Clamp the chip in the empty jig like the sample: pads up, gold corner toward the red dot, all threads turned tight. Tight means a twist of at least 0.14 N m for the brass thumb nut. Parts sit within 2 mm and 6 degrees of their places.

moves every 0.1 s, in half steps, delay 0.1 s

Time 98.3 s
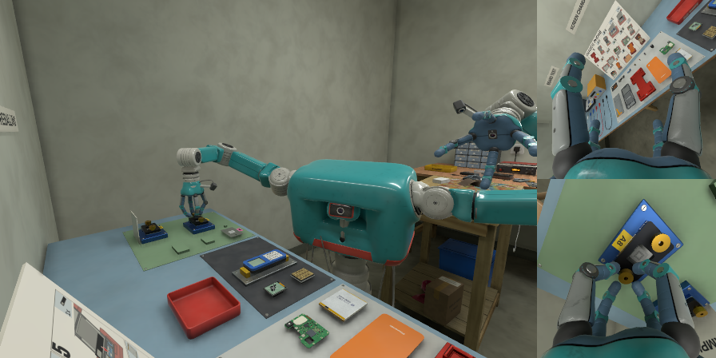C512 R427577492500600500429500429028t500479624i520500623m500520623r479500623e448530561 L603514381429539441439509579126t500573623i573500623m500427623r427500623e685546393

R502496501498378499500
R500496500500380500500
R500498500500380500500
R499498502500380500500
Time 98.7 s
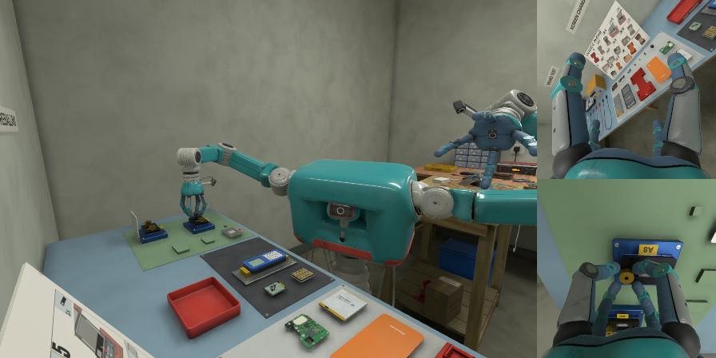C512 R427577492500600500500500400028t500479624i520500623m500520623r479500623e448530561 L603514381429539441439509579126t500573623i573500623m500427623r427500623e685546393

R501496503498380499500
R502496501498380499500
R500498500500382500500
R500498500500380500500
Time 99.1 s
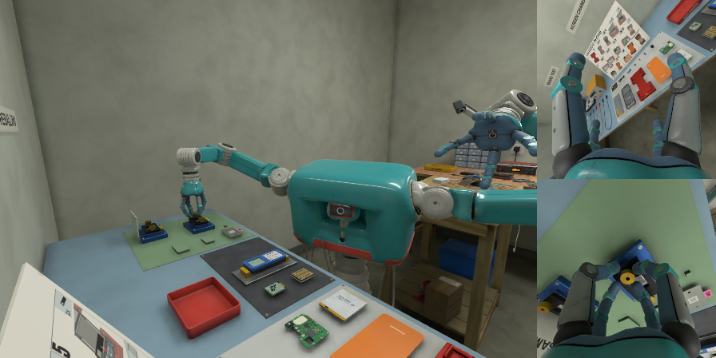C512 R427577492500600500585500447028t500479624i520500623m500520623r479500623e448530561 L603514381429539441439509579126t500573623i573500623m500427623r427500623e685546393

R502498501498380499500
R502496501498380499500
R500496500500380500500
R500498500500380500500
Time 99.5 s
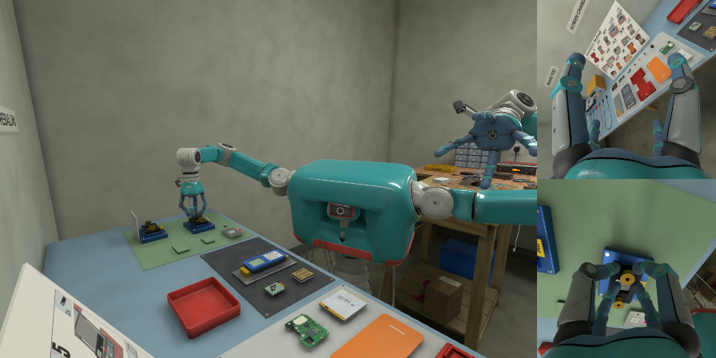C512 R427577492501600500594499533028t500479624i520500623m500520623r480500623e447530561 L603514381429539441439509579126t500573623i573500623m500427623r427500623e685546393

R500498500498380499500
R501496503498388499500
R501496503499430502500
R502498501499474502500
